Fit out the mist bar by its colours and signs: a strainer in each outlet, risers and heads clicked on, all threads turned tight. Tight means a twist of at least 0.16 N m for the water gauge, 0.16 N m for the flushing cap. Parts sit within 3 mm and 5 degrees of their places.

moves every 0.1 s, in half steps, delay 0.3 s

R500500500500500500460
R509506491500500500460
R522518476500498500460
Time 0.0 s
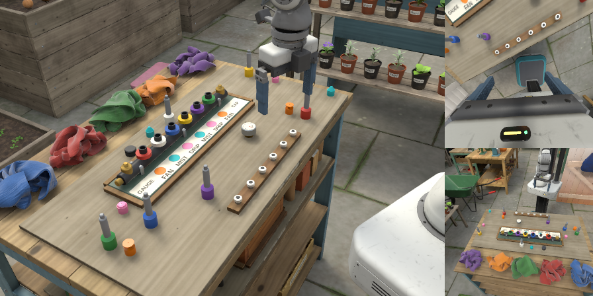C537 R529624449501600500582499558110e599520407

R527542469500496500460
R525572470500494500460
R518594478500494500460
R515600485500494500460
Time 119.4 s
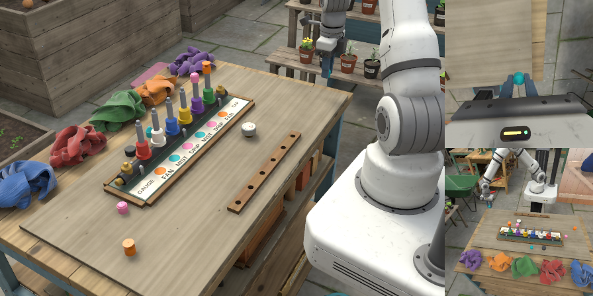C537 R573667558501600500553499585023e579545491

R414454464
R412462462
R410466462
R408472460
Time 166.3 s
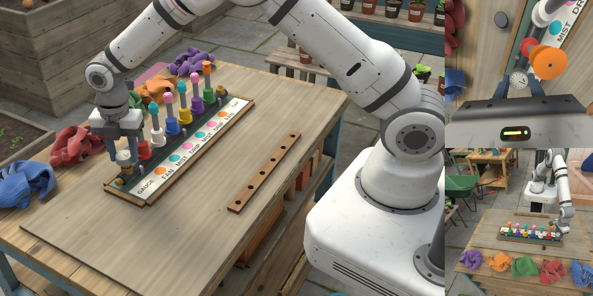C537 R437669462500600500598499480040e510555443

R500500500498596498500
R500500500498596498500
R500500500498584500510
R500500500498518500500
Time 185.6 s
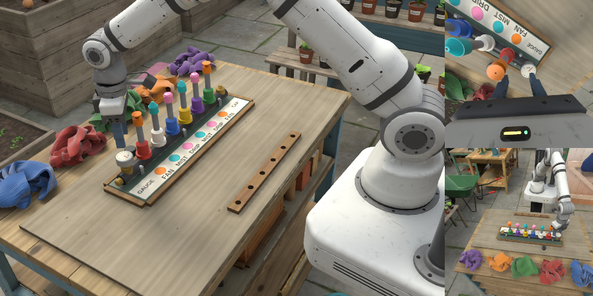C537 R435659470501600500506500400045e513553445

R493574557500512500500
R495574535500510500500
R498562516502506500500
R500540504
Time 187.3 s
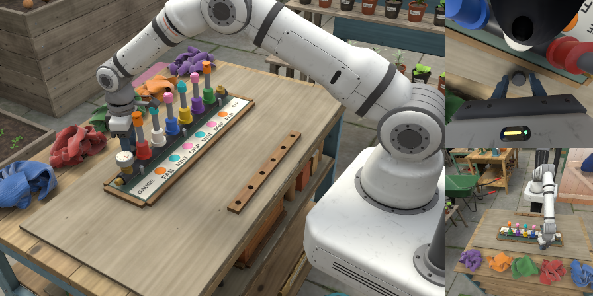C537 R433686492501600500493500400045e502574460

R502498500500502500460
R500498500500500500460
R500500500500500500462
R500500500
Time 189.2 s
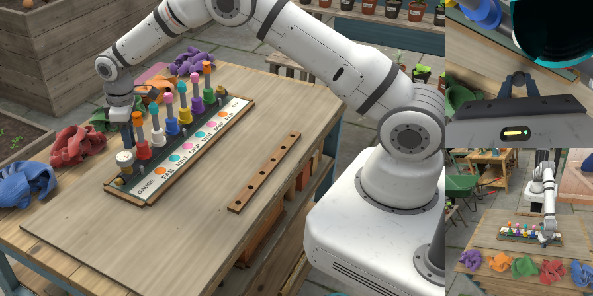C537 R433677493501600500503500400027e505569460

R533434533500462500500
R536442537500462498500
R540450538500462498500
R542458540500462500500
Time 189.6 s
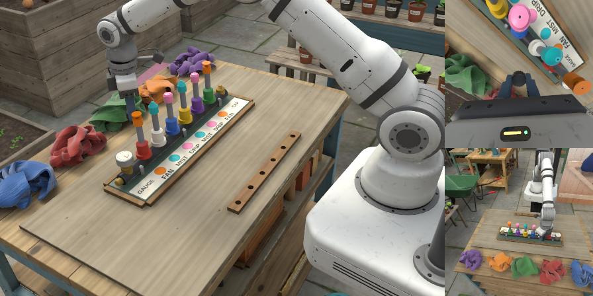C537 R438659497500600500532500405027e513559459

R544464542500462500500
R546468544500462500500
R546474546500462500500
R547478548500464500500
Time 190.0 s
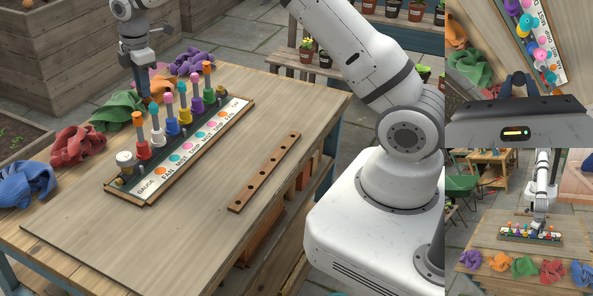C537 R446647506500600500557500418027e520553462

R547482548500462498500
R549486548502462498500
R549490548502462500500
R551492549500462500500
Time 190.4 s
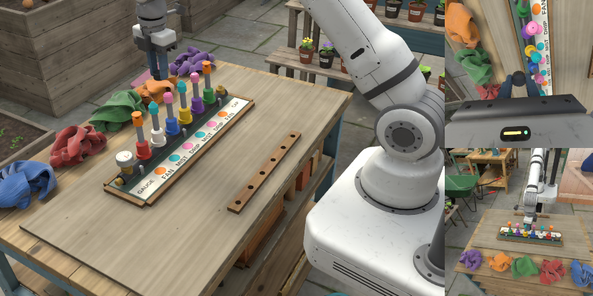C537 R455642514500600499576500435027e527549465

R551494549500462500500
R551498549500462500500
R551500551500462500500
R553502555500462500500
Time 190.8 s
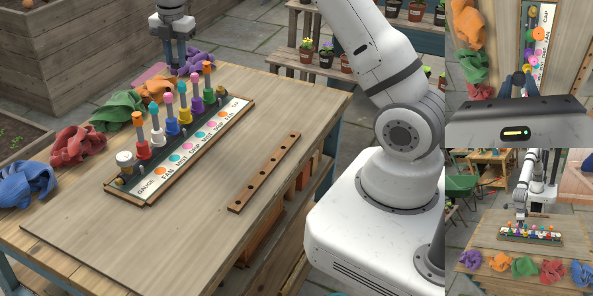C537 R466639526501600500593499463027e532547469

R555506555500462500500
R557516555502462500500
R555528555502462500500
R549552550500462498500
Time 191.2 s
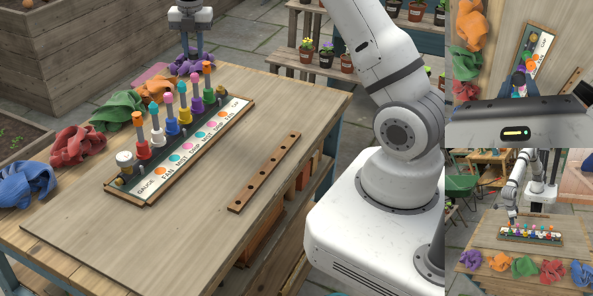C537 R478639538500600499600500490027e537547474

R540574540500464498500
R525592526502472500500
R513596511502480500500
R504580502500488500500
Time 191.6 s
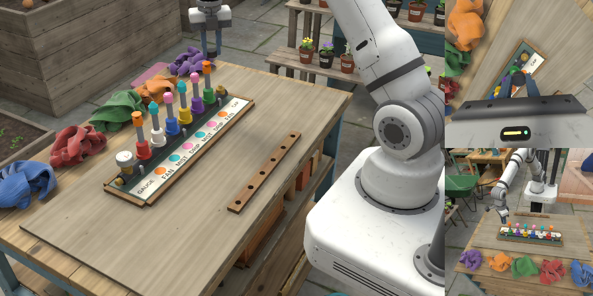C537 R489646549501600499598500519027e541550481

R500556500
R500528500
hold
hold
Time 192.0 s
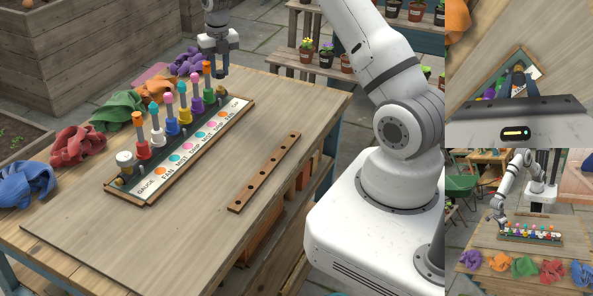C537 R493665553501600499594499535027e539557488

hold
hold
R500506498
R500512498
R500516500
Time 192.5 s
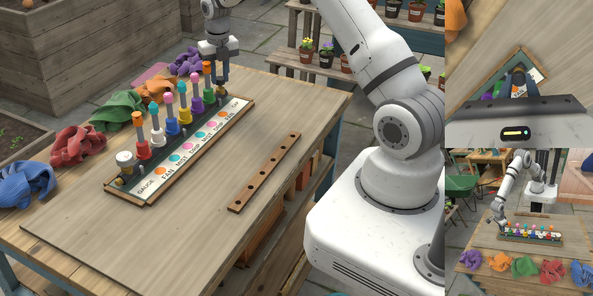C537 R493669553501600499594500535027e538559489

R500514500
R500510500
hold
R500506500
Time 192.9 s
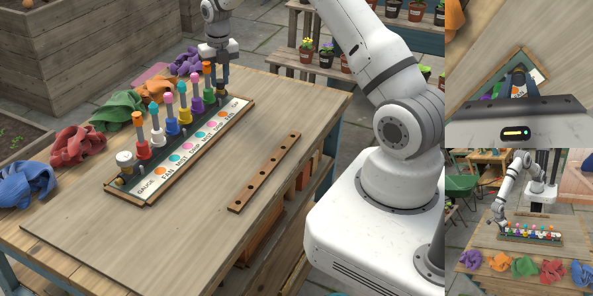C537 R493671553501600499594499535027e538560490

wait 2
R500504498
R500504498500508500500
R500504498500542500500
R500504498500578500500
R500504498500594500500
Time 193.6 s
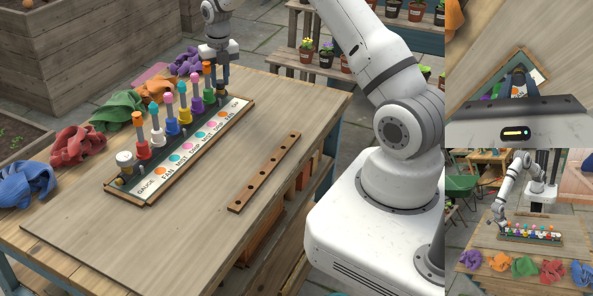C537 R493672553501600500594500535027e537560490

R500504498500598500500
R500504498500598500500
R500504498500598500500
R500502498500598500500
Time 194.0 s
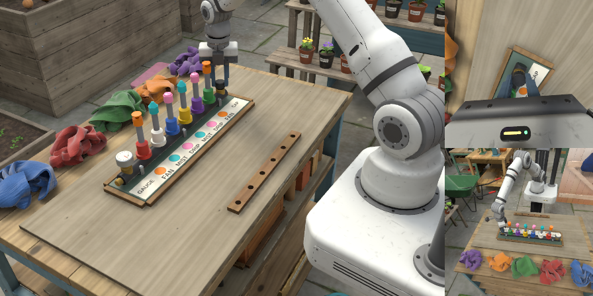C537 R493672553501600500599499488027e537560490

R500502498500598500500
R500502498500598500500
R500502498500584500511
R500502498500518500500
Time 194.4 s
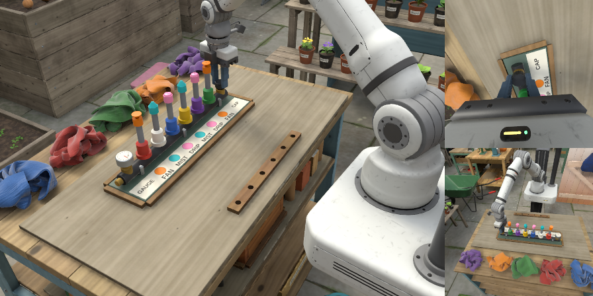C537 R493672553501600500567499425027e537560490

R500502498500444500500
R500502500500408500500
R500500500500402500500
R500498500500404500500
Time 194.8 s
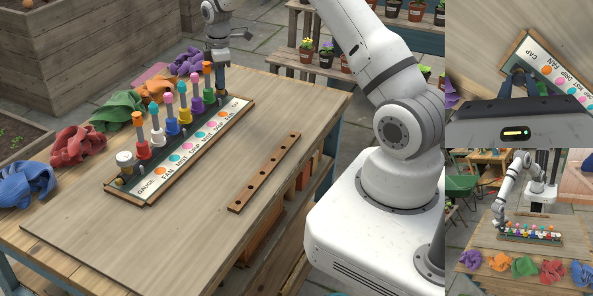C537 R493672553501600500524499403031e537560490

R500498500500404500500
R500500500500404500500
R500500500500404500500
R500500500500402500500
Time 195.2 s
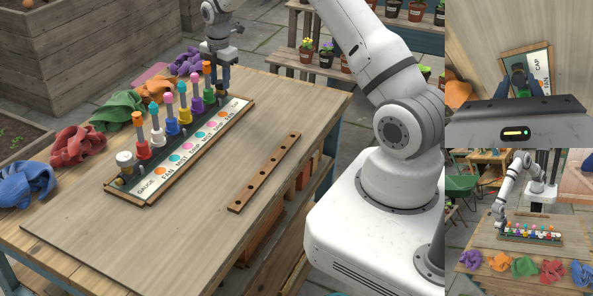C537 R493672552501600500581499441038e537560490

R502498500500416500480
R502500500500484500500
R500500500500556500500
R500500500500590500500
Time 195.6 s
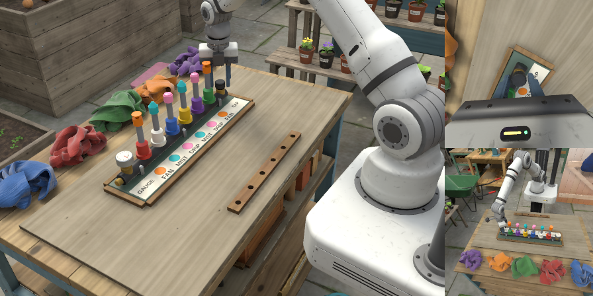C537 R493672552500600500599500510038e537560490

R500500500500598500500
R500500500500598500500
R500500500500596500500
R500500500500596500500
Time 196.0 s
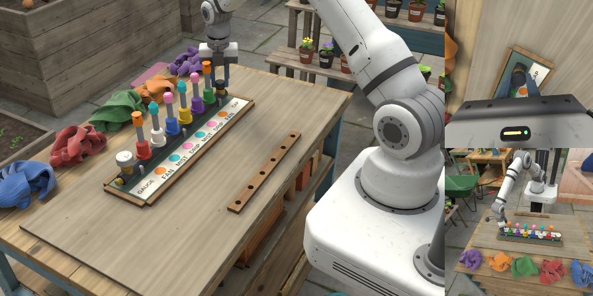C537 R493672552500600500599499488028e537560490

R500498500500598500500
R502498500500598500500
R502498500500584500510
R502498500500516500500
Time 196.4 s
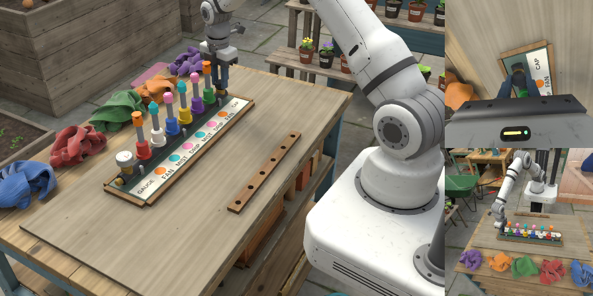C537 R493672552501600500573499432028e537560490

R502498500500444500500
R500498500500410500500
R500500500500402500500
R500500498500402500500
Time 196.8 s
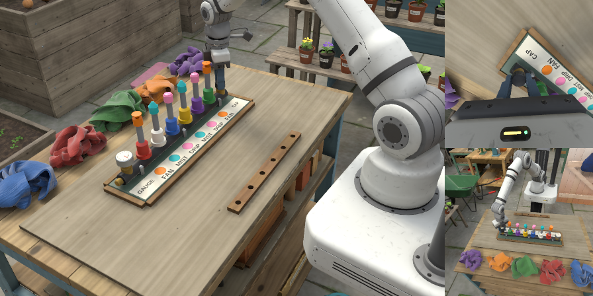C537 R493672553501600500524499403034e537560490

R500500498500404500500
R500500500500404500500
R500500500500402500500
R500500500500402500500
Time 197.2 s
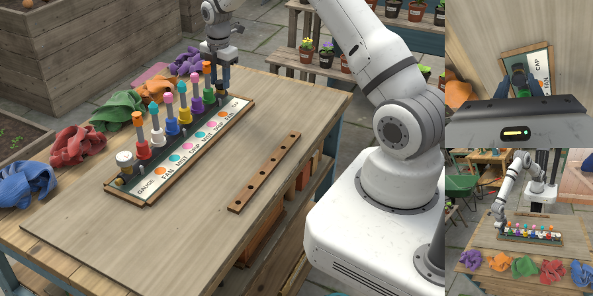C537 R493672553501600500581499441038e537560490

R500500500500416500480
R500500500500484500500
R502500500500558500500
R502498500500592500500
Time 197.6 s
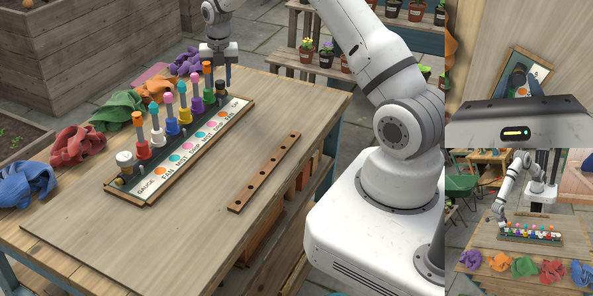C537 R493672552500600500599500510038e537560490

R500498500500596500500
R500498500500596500500
R500498500500598500500
R500498500500598500500
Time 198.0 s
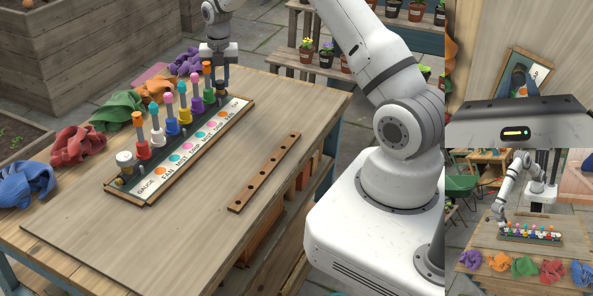C537 R493672553500600500599500488028e537560490

R500498498500598500500
R500498498500596500500
R500498498500584500510
R500498500500516500500
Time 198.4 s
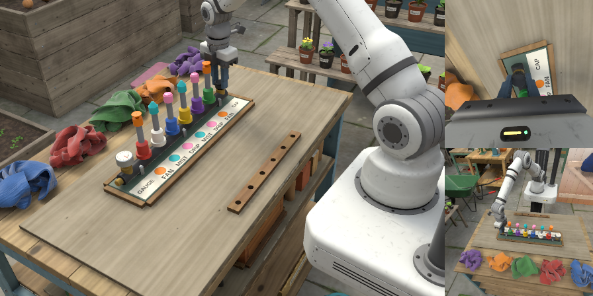C537 R493672553501600500566499425028e537560490

R500498500500444500500
R502500500498410500500
R502500500498402500500
R500500500500402500500
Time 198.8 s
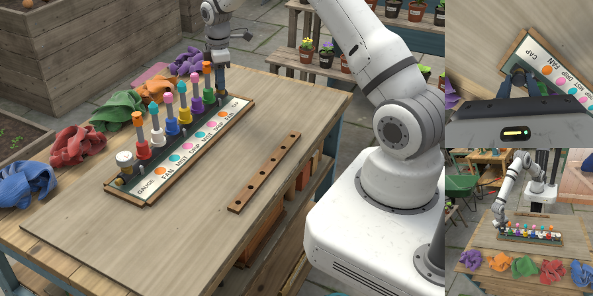C537 R493672553501600500524500403035e537560490

R500498498500404500500
R500498498500404500500
R500500500500404500500
R500500500500402500500
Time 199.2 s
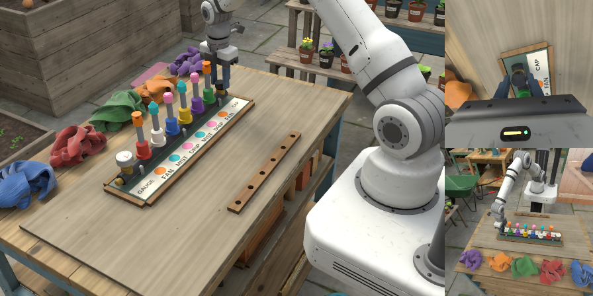C537 R493672553501600500581499441038e537560490

R500500500500416500481
R500500500500484500500
R500500500500556500500
R500500500500590500500
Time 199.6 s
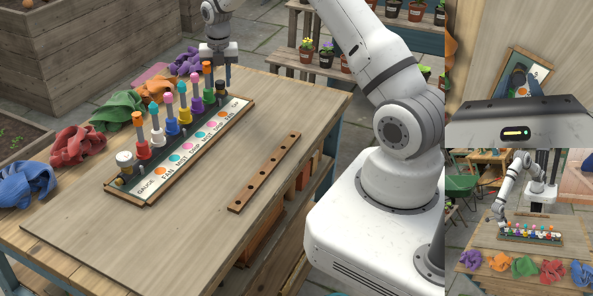C537 R493672553501600500599499510038e537560490

R500498500500598500500
R500498500500598500500
R500498500500598500500
R500498500500596500500
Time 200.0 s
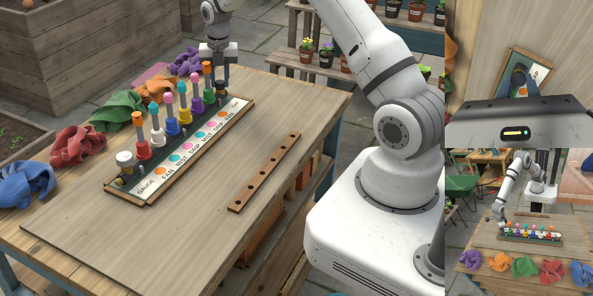C537 R493672553501600500599499488029e537560490

R500498500500596500500
R500498500500598500500
R500498500500590500500
R500498500500556500500
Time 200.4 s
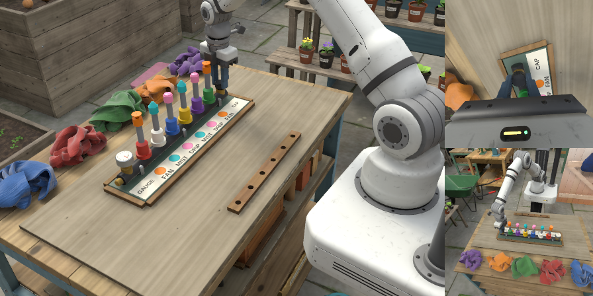C537 R493672553501600499572499431028e537560490

R500498500500520500500
R500498500500504500500
hold
hold
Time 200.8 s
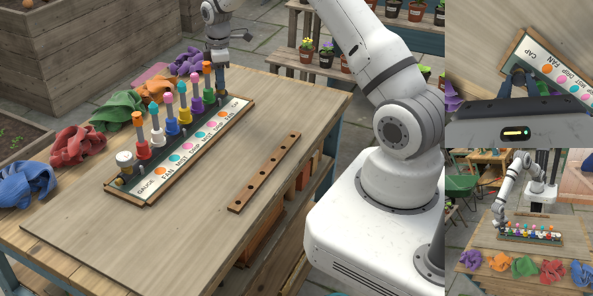C537 R493672553501600499512499401028e537560490

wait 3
R500496498
hold
hold
R500496498500460500510
R500496498500418500500
R500496500500404500500
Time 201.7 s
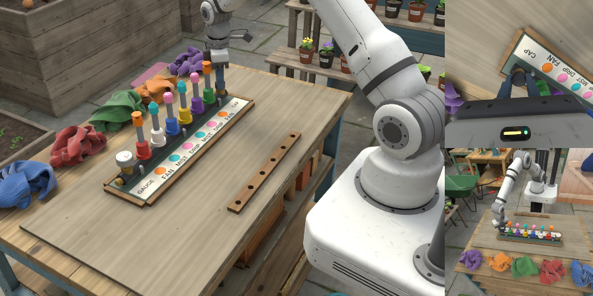C537 R493672553501600500510499401028e537560490

R500496500500404500500
R502500500500404500500
R502502500500402500500
R500500498500402500500
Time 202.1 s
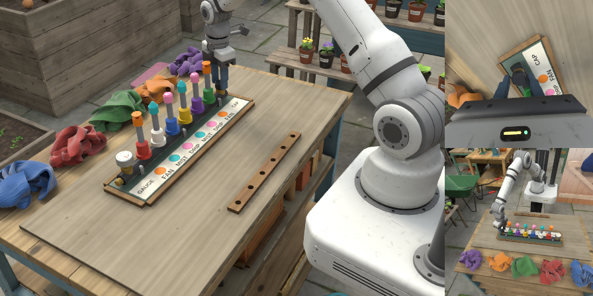C537 R493672553501600500562500422038e537560490

R500500498500404500500
R500500500500404500500
R500500500500416498480
R500500500500484498500
